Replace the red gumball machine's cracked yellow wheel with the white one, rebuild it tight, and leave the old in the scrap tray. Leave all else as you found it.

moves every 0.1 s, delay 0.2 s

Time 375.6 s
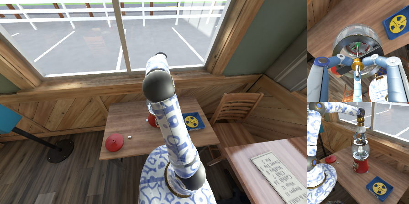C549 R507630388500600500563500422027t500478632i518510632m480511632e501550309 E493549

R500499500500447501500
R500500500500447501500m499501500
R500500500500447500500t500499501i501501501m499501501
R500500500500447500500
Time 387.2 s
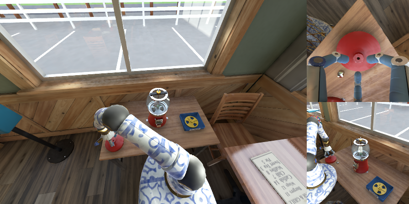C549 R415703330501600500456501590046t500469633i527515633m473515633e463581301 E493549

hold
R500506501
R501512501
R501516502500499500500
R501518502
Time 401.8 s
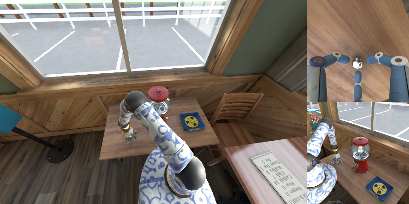C549 R446719341501600499411500455043t500470632i526515632m475515632e478583323 E493549

R501502500
hold
hold
Rt500504500i498499500m502498500
Rt500509500i493496500m507496500
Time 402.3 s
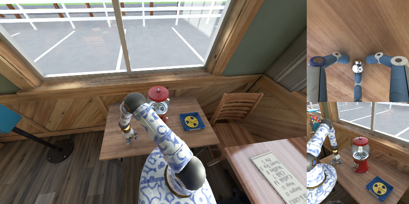C549 R446721341501600500411500455043t500470632i526515632m475515632e477586323 E493549

Rt500512500i490494500m510494500
Rt500510500i490494500m510494500
Rm504498500
Rt500498499i497499497m503498497
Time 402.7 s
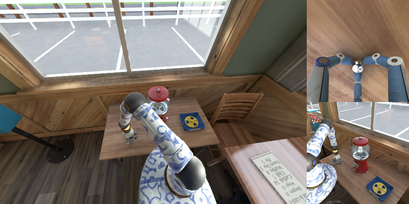C549 R446721341501600500411500455030t500478632i521512633m480512633e477586323 E493549

Rt500501497i494496494m507496494
Rt500503495i492495492m509494492
Ri492496495m508496495
Rt500504497i493497496
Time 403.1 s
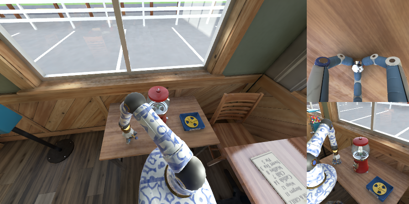C549 R446721341501600500411500455024t500479632i518509632m482510632e477586323 E493549

hold
hold
R500492500501500500500
R500483500
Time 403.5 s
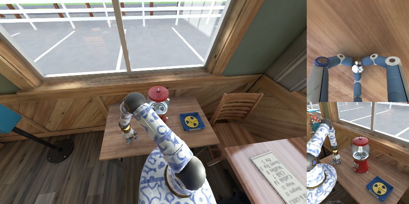C549 R446721341501600500411500455024t500479631i517509631m482509631e477586323 E493549

R501473500501498501500e507477492
R501463502500495501500e513471492
R502454503500493500500i492497496m509496495e520467493
R504450505500492499500t500506497i490496495m510495494e525466494
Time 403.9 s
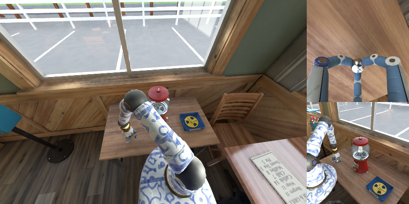C549 R447712341500600501412500453024t500479631i517509631m482509631e478580321 E493549

R506449508500491499500i489495494m511494493e527467494
R508449511499491500500t500507496e528470493
R510451514499491500500i489495493e529474493
R512451517500491500500
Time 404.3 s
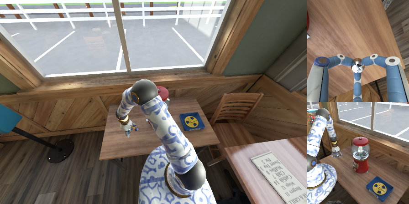C549 R449691344500600501418501442024t500479631i517509631m483509631e488565318 E493549

R514453520500491500500
R515456523499491500500
R517458525499492499500
R519459527500492499500
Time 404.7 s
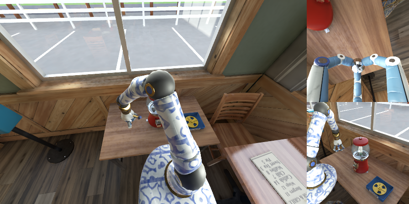C549 R453672350499600501426500433024t500479631i517509631m483509631e501554314 E493549

R520461527500491500500
R522461527500491500500
R524461526500491500500
R524461524500491500500
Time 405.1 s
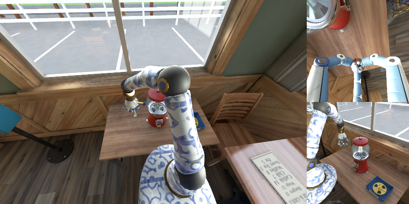C549 R463652363500600501437500423024t500479631i517509631m483509631e512549313 E493549

R525461522500492500500
R527460521500492500500
R528460519500492500500
R529460517500492500500
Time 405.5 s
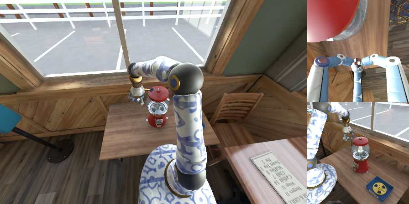C549 R473636372499600501446500416024t500479631i517509631m483509631e519546311 E493549

R530460515500493499500
R531460514500494499500
R533461513500495500500
R534465512500496500500
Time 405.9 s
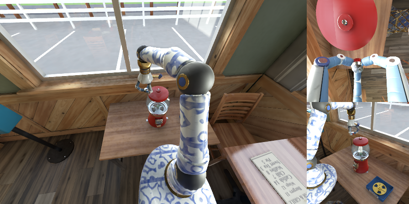C549 R485619379499600500456500410024t500479631i517509631m483509631e525544309 E493549

R533474511
R529487510
R522502508
R516515506500499499500
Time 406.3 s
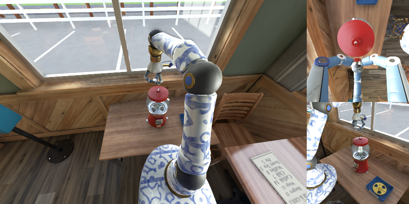C549 R501603385499600500462500408024t500479631i517509631m483509631e529544308 E493549

R509527503500497499500i490494493m511493492
R504533501500497500500
R501527500501498500500
R500517500
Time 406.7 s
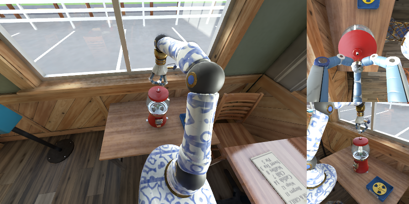C549 R508611387500600500464500407024t500479631i517509631m483509631e532545310 E493549

R500508500
Rt500505497i492495495m509494494
Rt500504498i494497497m507496496
R500499499
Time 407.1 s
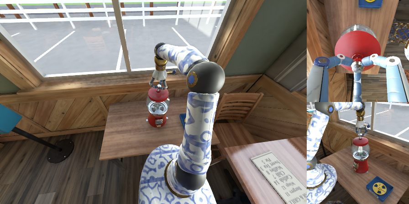C549 R508618387500600501465500406024t500479631i517509631m483509631e533545310 E493549

hold
R499500500
R498502500499500500500
R498502500
